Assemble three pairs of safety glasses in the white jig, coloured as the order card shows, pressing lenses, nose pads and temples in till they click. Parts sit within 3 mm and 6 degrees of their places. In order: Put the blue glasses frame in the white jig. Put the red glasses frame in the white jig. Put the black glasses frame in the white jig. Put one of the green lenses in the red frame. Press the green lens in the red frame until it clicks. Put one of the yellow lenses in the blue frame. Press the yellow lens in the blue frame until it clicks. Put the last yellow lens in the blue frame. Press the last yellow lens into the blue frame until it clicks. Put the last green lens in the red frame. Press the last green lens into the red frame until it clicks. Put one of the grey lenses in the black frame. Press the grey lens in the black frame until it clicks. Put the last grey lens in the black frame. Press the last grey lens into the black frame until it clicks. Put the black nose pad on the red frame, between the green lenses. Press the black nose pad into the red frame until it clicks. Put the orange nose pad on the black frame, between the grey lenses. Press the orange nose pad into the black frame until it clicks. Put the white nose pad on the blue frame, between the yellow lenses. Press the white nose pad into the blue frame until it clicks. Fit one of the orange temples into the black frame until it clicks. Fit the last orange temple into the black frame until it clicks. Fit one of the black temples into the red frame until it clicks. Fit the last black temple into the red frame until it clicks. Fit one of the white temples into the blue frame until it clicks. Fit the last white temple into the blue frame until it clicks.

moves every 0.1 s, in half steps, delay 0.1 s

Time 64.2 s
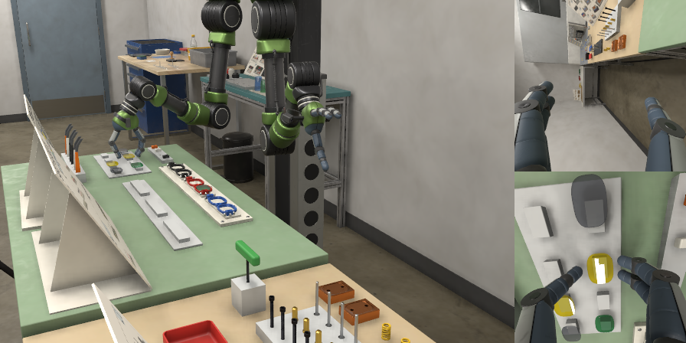C518 R384640727500600500590500543050t500466646i512533647m488533647e456620790 L543596585524531408492595530126t500575645i512426647m488426647e515621691

Rt500505500i500496500m500496500
R501498502i500495500m500495500
Rt500506500i500495500m500495500
Rt500506500i500495500m500495500
Rt500506500i500495500m500495500
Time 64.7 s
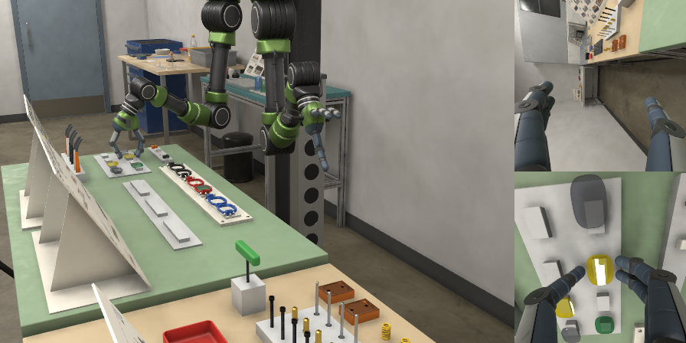C518 R384641728500600500590500543040t500471646i512528647m488528647e456620790 L543596585524531408492595530126t500575645i512426647m488426647e515621691

Rt500506500i500495500m500495500
Rt500501500i500495500m500499500
Rt500504498i500498499m500497499
Rt500507497i500496498m500495498
Rt500511497i500494498m500493498
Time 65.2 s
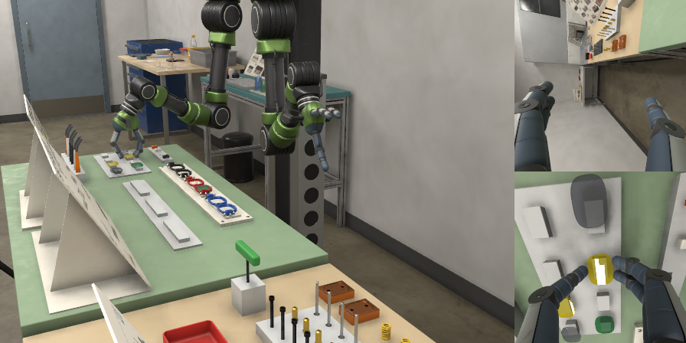C518 R384641727500600500590500543034t500474646i512525647m488525647e456620790 L543596585524531408492595530126t500575645i512426647m488426647e515621691

Rt500509497
hold
Rt500508498
Ri500493498m500492498
hold
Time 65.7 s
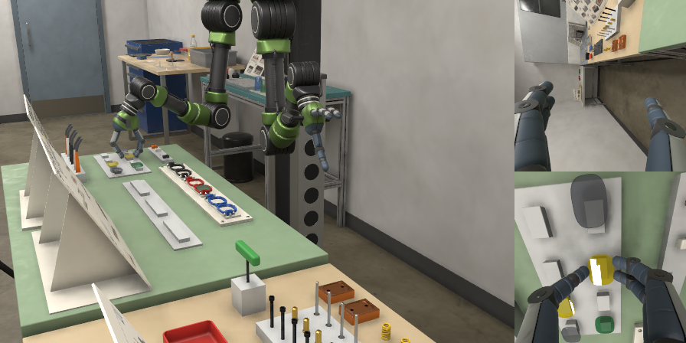C518 R384641727500600500590500543032t500476645i512525646m488525647e456620790 L543596585524531408492595530126t500575645i512426647m488426647e515621691

hold
R501492502
R501480502
R501464502
R501452502
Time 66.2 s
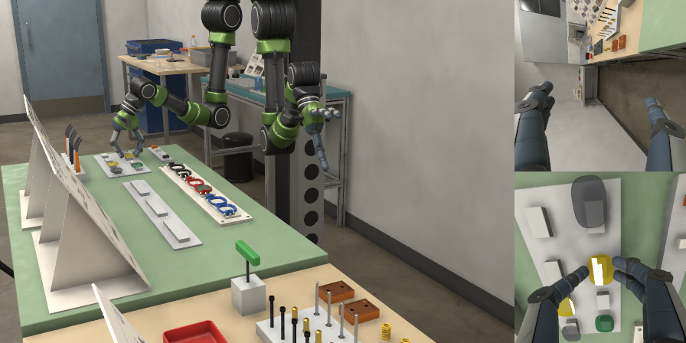C518 R384639727500600500590500543032t500476645i512525646m488525646e456620790 L543596585524531408492595530126t500575645i512426647m488426647e515621691

R501450502
R501456502
R501470502
hold
hold
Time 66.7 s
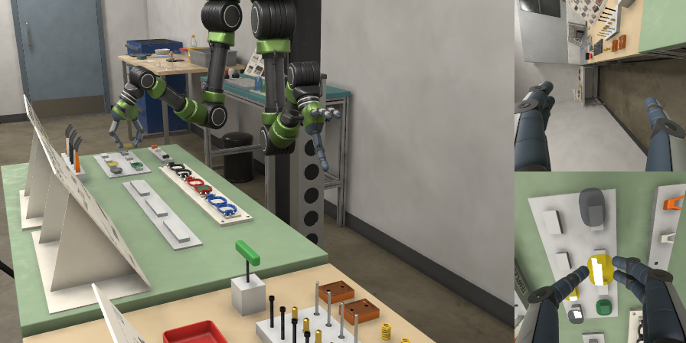C518 R384631727500600500590500543032t500476645i512525646m488525646e453619787 L543596584524531408492595530126t500575645i512426647m488426647e515621691

hold
hold
B500503500
B500513500
B500527499
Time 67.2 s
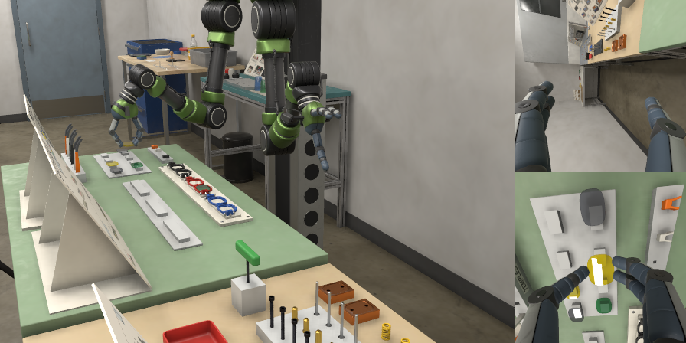C518 R384630726500600500590500543032t500476645i512525646m488525646e453619785 L543595584524531408492595530126t500575645i512426647m488426647e516621689

B499540499
R506498491 B499549499
B499555499
B499556499
B499553499
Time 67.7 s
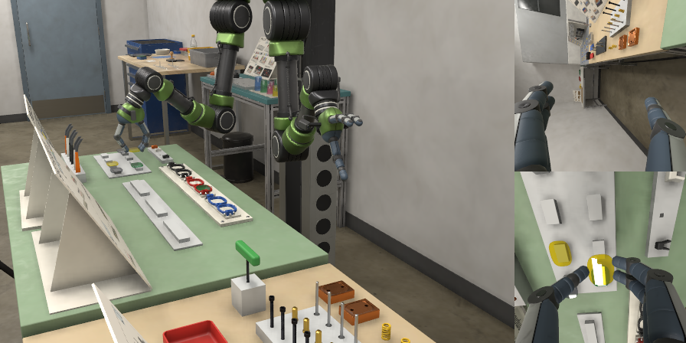C518 R396630702500600500590500543032t500476645i512525646m488525646e465619762 L554596559524531408492595530126t500575645i512426647m488426647e527621666

B500546499
B500536499
B499522499
B499509500
hold
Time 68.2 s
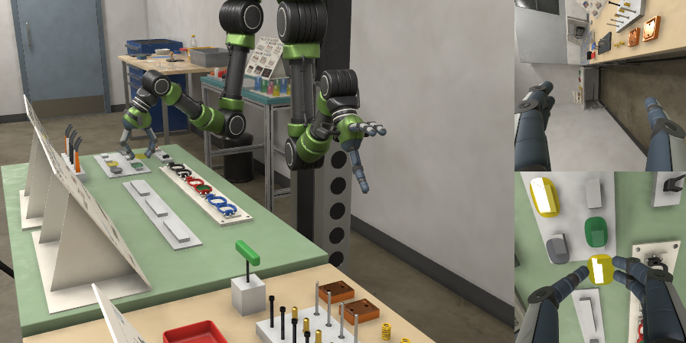C518 R403630688500600501590500543032t500476645i512525646m488525646e472619747 L561596543523532408492595531126t500575645i512426647m488426647e533621651

hold
hold
hold
hold
hold
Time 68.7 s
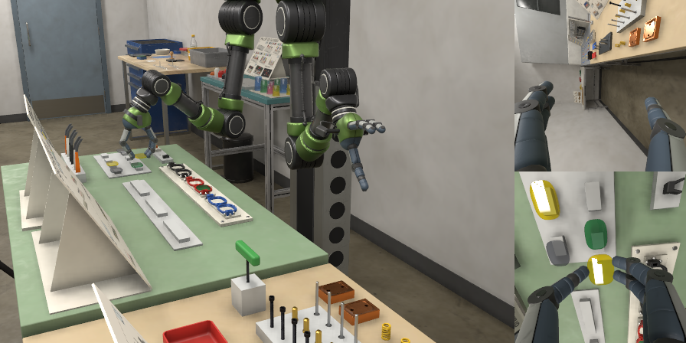C518 R403630688500600500590500543032t500476645i512525646m488525646e472619747 L560596544523531408492595530126t500575645i512426647m488426647e533621651

hold
hold
R508492494
R518486480
R535476456
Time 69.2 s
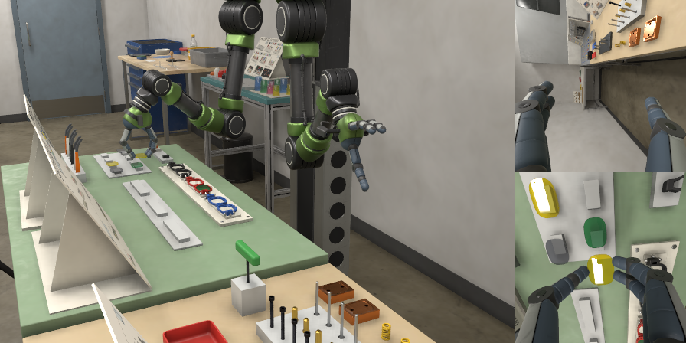C518 R404629687500600500590500543032t500476645i512525646m488525646e471619747 L560596545523531408492595530126t500575645i512426647m488426647e533621651

R552472435
R567474418
R576480406
R582486400
R582490397
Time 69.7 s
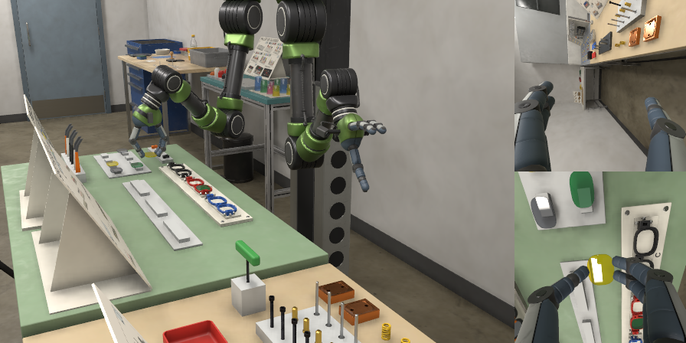C518 R417625670500600500590500543032t500476645i512525646m488525646e471617738 L561596544523531408492595530126t500575645i512426647m488426647e533621651

R583492399
R582494397
R583496399
R583498399
R583500399
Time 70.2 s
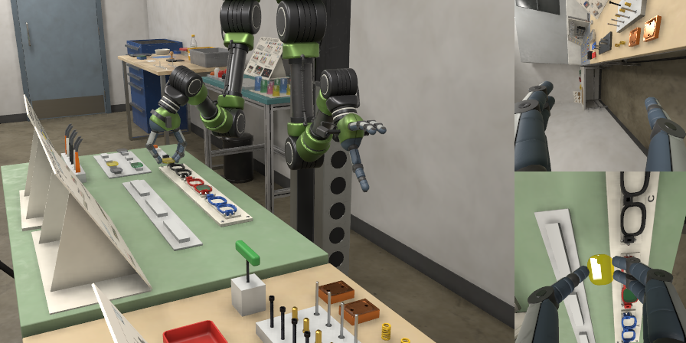C518 R434624648500600501590500543032t500476645i512525646m488525646e474613725 L561596544523531408492595530126t500575645i512426647m488426647e533621651

R582500397
R582502397
R582504397
R583506399
R583506399
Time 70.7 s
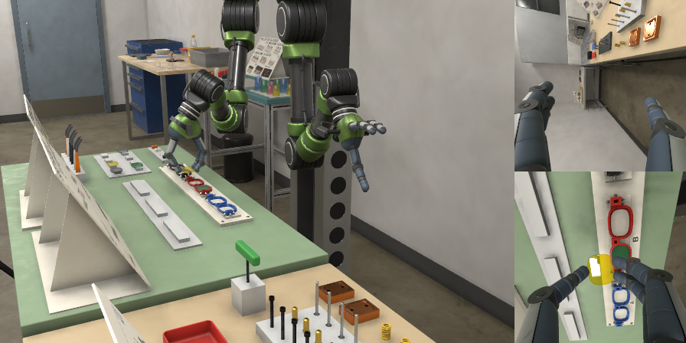C518 R452625626500600501590500543032t500476645i512525646m488525646e479606710 L561596544523531408492595530126t500575645i512426647m488426647e533621651

R583508399
R582510400
R582514400497498499500
R579520402
R571528412
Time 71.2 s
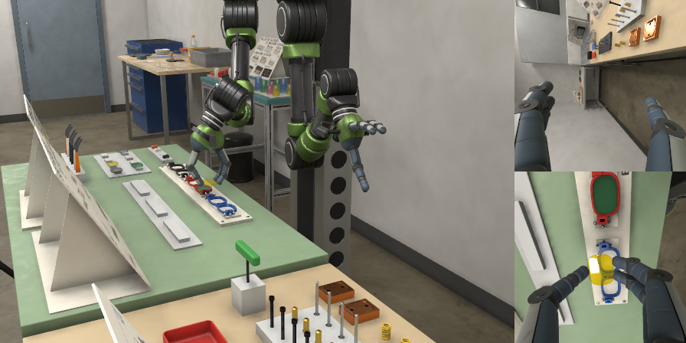C518 R469628604500600501590500543032t500476645i512525646m488525646e485594695 L561596544523531408492595530126t500575645i512426647m488426647e533621651

R561536426
R544536451
R527530472
R512518489
hold
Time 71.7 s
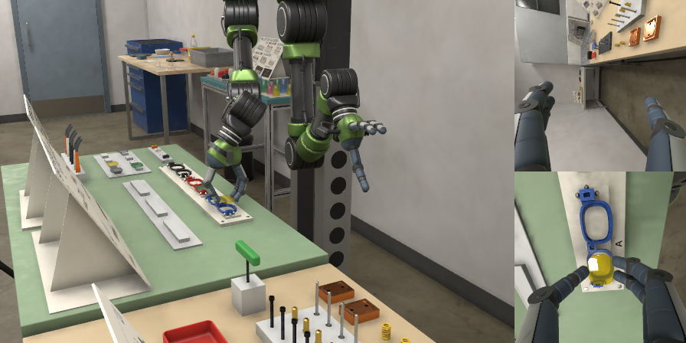C518 R478635593500600501590500543032t500476645i512525646m488525646e489586687 L561596544523531408492595530126t500575645i512426647m488426647e533621651

R501502502
hold
hold
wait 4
R498502501500502500500
R498506501
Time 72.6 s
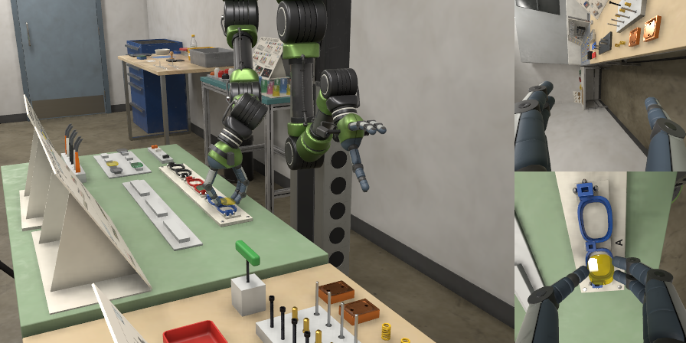C518 R478635593500600500590500543032t500476645i512525646m488525646e489586687 L561596544523531408492595530126t500575645i512426647m488426647e533621651

R498510501
R500510500500502500500t500506499i500495499m500494498
Rt500502500i500498500m500498500
R501502502t500499500i500501500m500501500
Rt500498500i500502500m500503500
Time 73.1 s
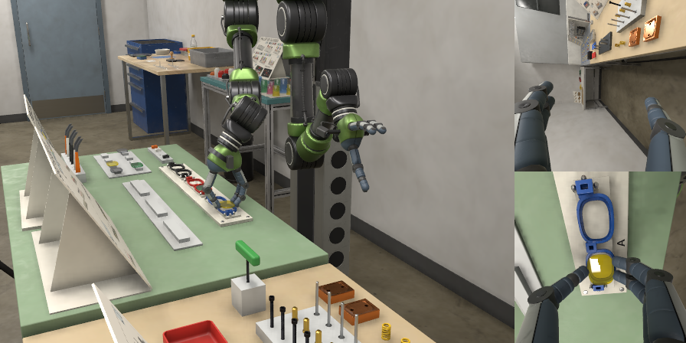C518 R477638593500600500591500542034t500475646i512525646m488525647e489585686 L561596544523531408492595530126t500575645i512426647m488426647e533621651

Rt500497500i500504500m500504500
Rt500496500i500504500m500504500
Rt500496500
Rt500497500i500502500m500502500
Rt500498500
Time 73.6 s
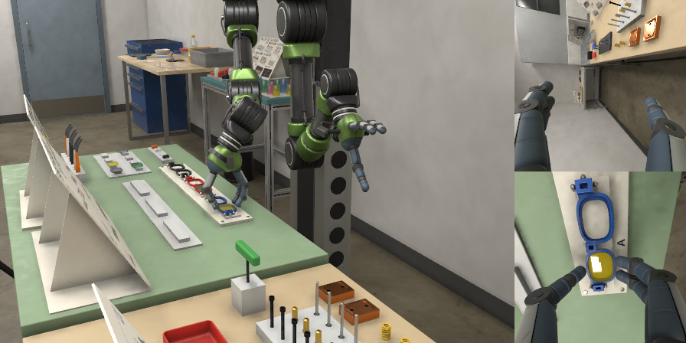C518 R477638593500600500591500542043t500469646i512530646m488530647e489585687 L561596544523531408492595530126t500575645i512426647m488426647e533621651

Ri500501500
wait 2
R506496505
R514492510
R530490516
R541492521500498500500
R540502519
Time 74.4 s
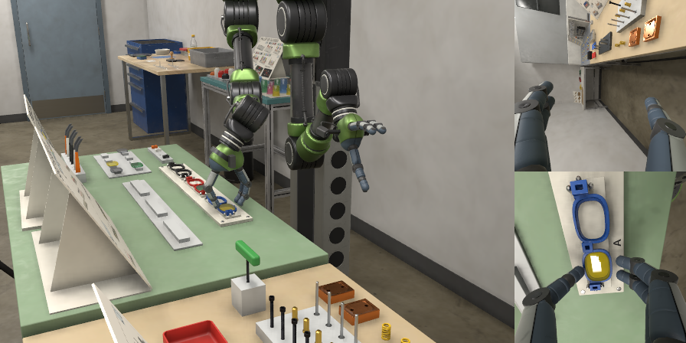C518 R480637594500600500591500542045t500468646i512530646m488531647e491587688 L560596544523531408492595530126t500575645i512426647m488426647e533621651

R530514516500498500500
R517522510
R507528507
R506532505
R503534505
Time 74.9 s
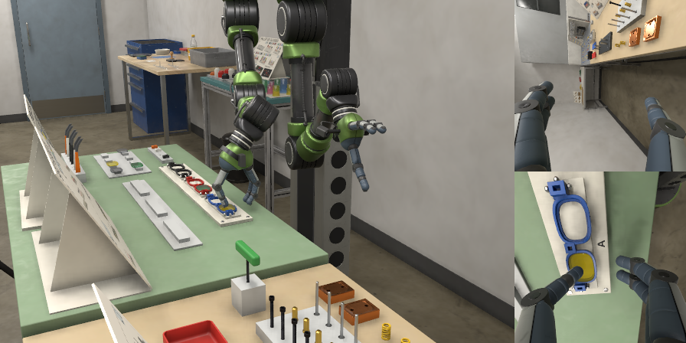C518 R484638596499600499590502543047t500467645i512530646m488531647e493588690 L560595545523531408492595530126t500575645i512426647m488426647e533621651

hold
Rt500502501
hold
Rt500502502
R506530505
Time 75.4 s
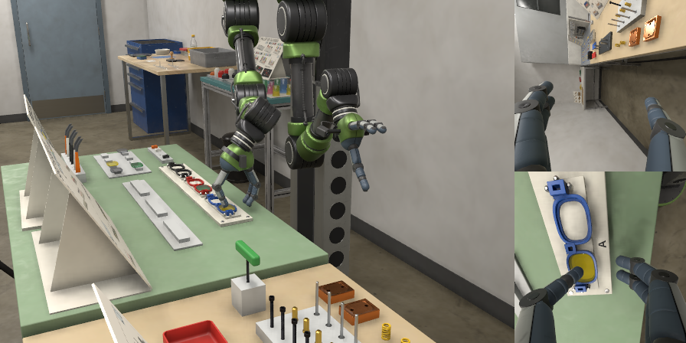C518 R484638595496600498591504542046t500467644i512530646m488531647e493588689 L561596545523531408492595530126t500575645i512426647m488426647e533621651

hold
R506526505t500502502
R505518507t500503502
R501504509t500501502i500503500m500502500
R494484516t500501502
R475468531504500492500i500502500m500502500
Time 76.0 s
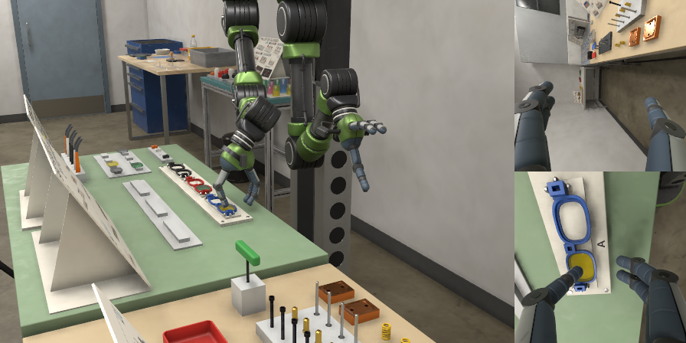C518 R485638596497600498591503542049t500466646i512532646m488531647e493588690 L561596545523531408492595530126t500575645i512426647m488426647e533621651

R451454553502504496500
R429454573501506497500t500499499
R416464589501506497500t500499498
R409476597502506499500
R405484599502508499500t500499499
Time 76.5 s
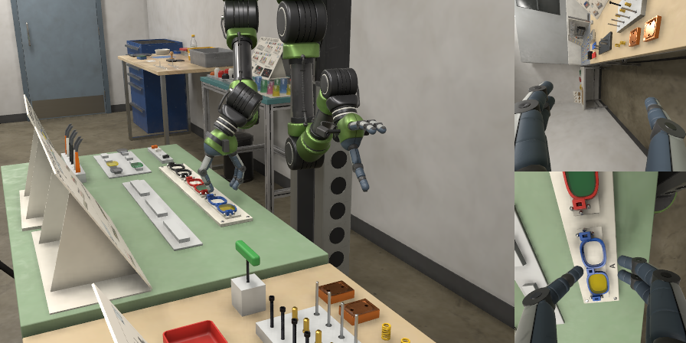C518 R471630610500600499592500540049t500467646i512533646m488533647e486599700 L560595545523531408492595530126t500575645i512426647m488426647e533621651

R403488598501508502500
R401490600501508502500
R402492601501508502500
R402494601
R402494601500506500500
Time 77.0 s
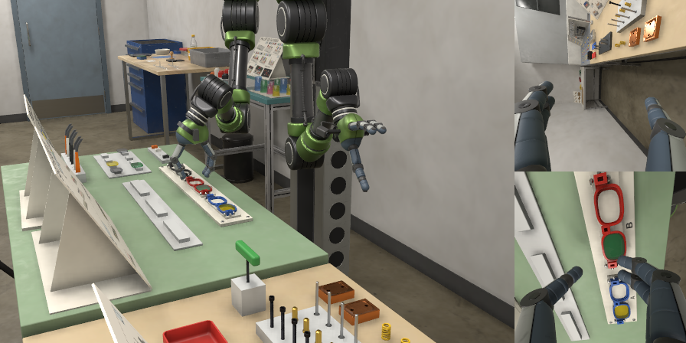C518 R450628631500600499594500534050t500466645i512533646m488533647e478609714 L561596544523531408492595530126t500575645i512426647m488426647e533621651

R402496601500508500500
R402496601501508502500
R404498600503508501500
R404498600503508501500
R404500600501508502500
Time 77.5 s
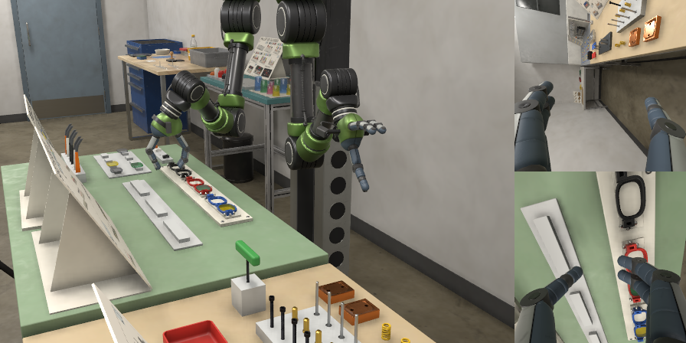C518 R431627649500600500595500530050t500466645i512533646m488533647e473613725 L560596545523531408492595530126t500575645i512426647m488426647e533621651

R402500601500508500500
R402502601500508500500
R402502601
R404504600501506502500
R403504598501508502500
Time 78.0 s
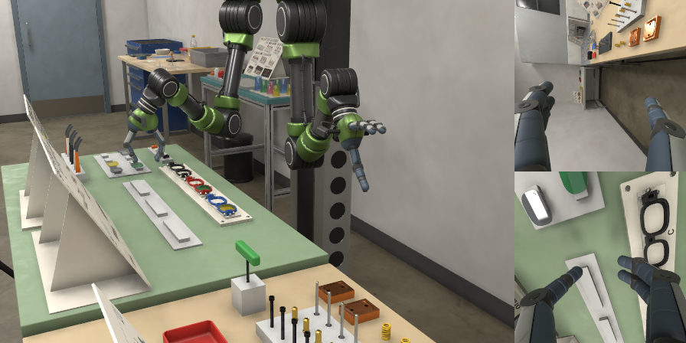C518 R408628672501600500597499524050t500466645i512533646m488533647e468616736 L560596545523531408492595530126t500575645i512426647m488426647e533621651

R404506600501508502500
R404508600501508502500
R404510600501508502500
R404516597499508503500
R411520593
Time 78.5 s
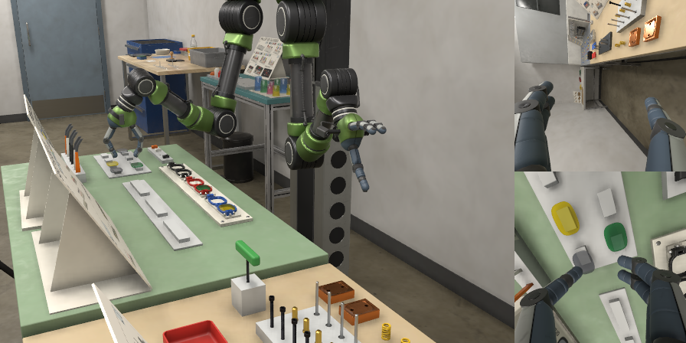C518 R389629690501600500598499519050t500466645i512533646m488533647e464616741 L561596544523531408492595530126t500575645i512426647m488426647e533621651

R425524581500506500500
R444522560
R466518538500504500500
hold
hold
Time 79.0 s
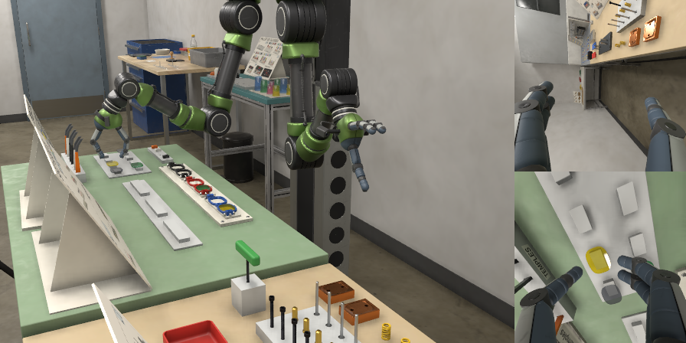C518 R375634704501600500599499516050t500466645i512533646m488533647e459616745 L560596545523531408492595530126t500575645i512426647m488426647e533621651

hold
hold
hold
hold
R500500500
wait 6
R502506503
R502514503501498502500
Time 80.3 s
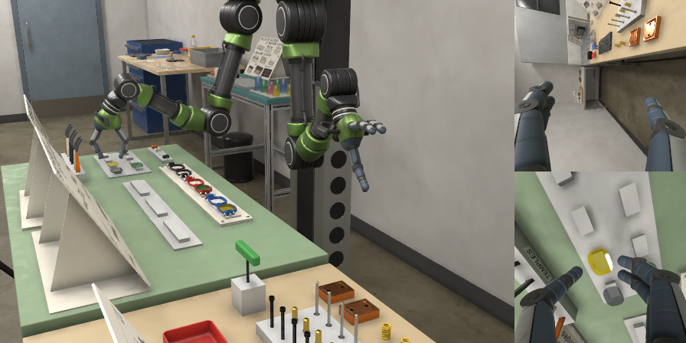C518 R375634704500600500599500515050t500466645i512533646m488533647e459616746 L560596545523531408492595530126t500575645i512426647m488426647e533621651

R504524502
R503530501
R501528502
R501522502
hold
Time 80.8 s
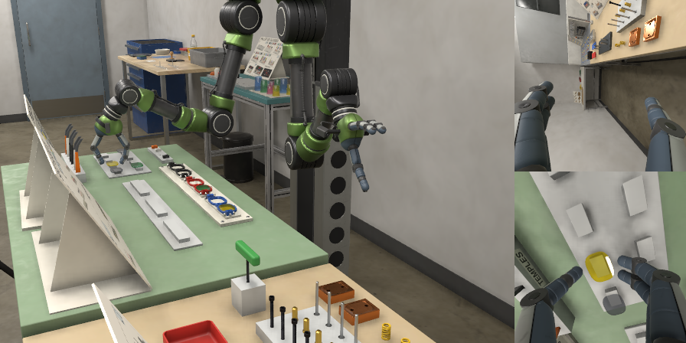C518 R375640704500600501599500516050t500466645i512533646m488533647e462617747 L560596545523531408492595530126t500575645i512426647m488426647e533621651

hold
hold
Rt500504500i500496500m500496500
Rt500505500i500495500m500495500
Rt500505500m500495500
Rt500505500i500495500m500495500
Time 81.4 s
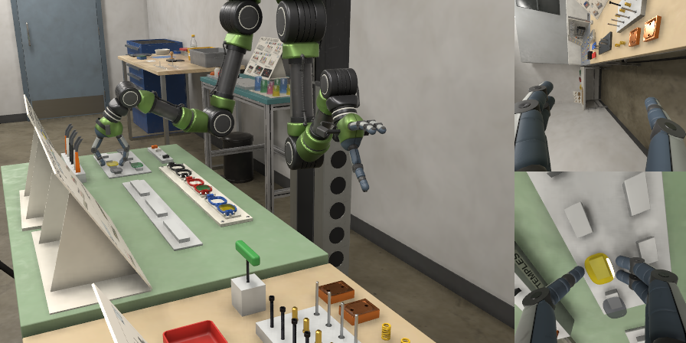C518 R375641704500600500599500516042t500470645i512529646m488529647e462617747 L560596545523531408492595530126t500575645i512426647m488426647e533621651

Rt500505500i500495500m500495500
Rt500505500i500495500m500495500
Rt500499500i500495500m500501500
Rt500499500i500495500
Ri500495500
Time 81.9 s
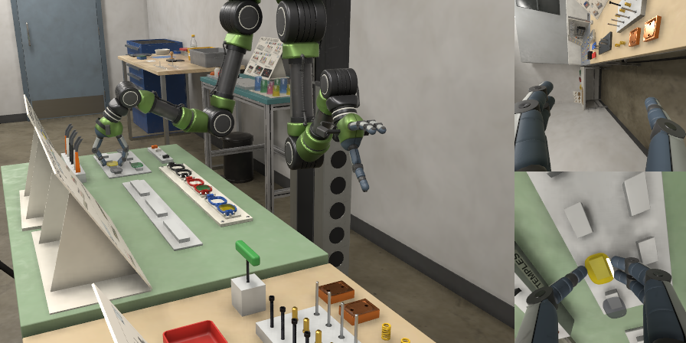C518 R375640704500600500599500516036t500472646i512523647m488527647e462617747 L560596545523531408492595530126t500575645i512426647m488426647e533621651

Rt500505499i500499500m500496499
Rt500509498i500498499m500494499
Rt500511497i500496498m500492498
Ri500494498
Ri500493498m500492498
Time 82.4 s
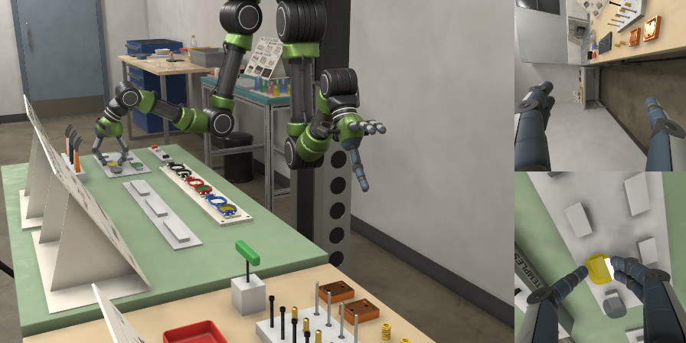C518 R375641704500600500599500516033t500474645i512523647m488526647e462617747 L560596545523531408492595530126t500575645i512426647m488426647e533621651

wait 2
R504490499
R508480494
R524466479
R542458459
R567458435
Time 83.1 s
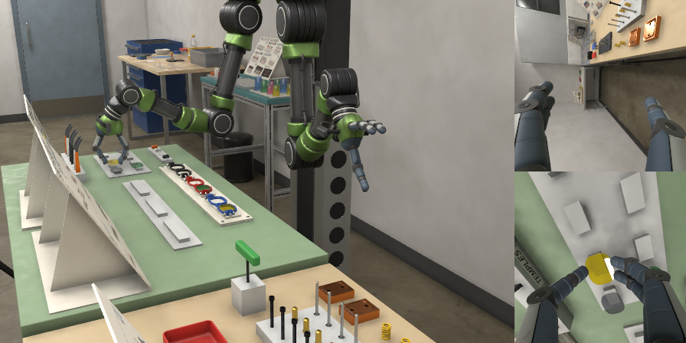C518 R377637702500600501599500516033t500474645i512523647m488526646e462617746 L560596545523531408492595530126t500575645i512426647m488426647e533621651

R583464419
R593472409
R597478404
R598482403
R598484403
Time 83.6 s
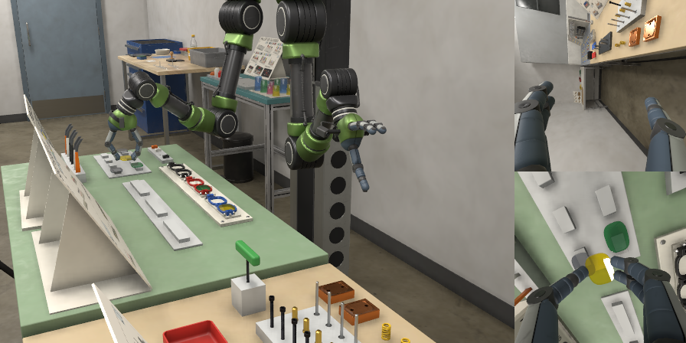C518 R395631684499600501599501516033t500475645i512523647m488526646e466617740 L561596545523531408492595530126t500575645i512426647m488426647e533621651

R598488403
R598490403
R600492402
R598492403
R598492403
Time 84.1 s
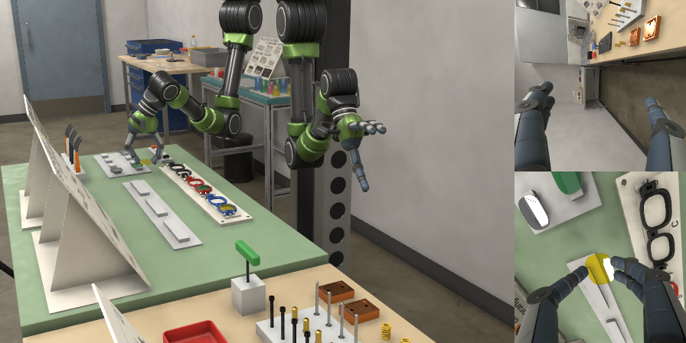C518 R416628663499600501599501516033t500475645i512523647m488526646e470615730 L561596544523531408492595530126t500575645i512426647m488426647e533621651

R598494403
R598496403
R600496402
R598496403
R600498402
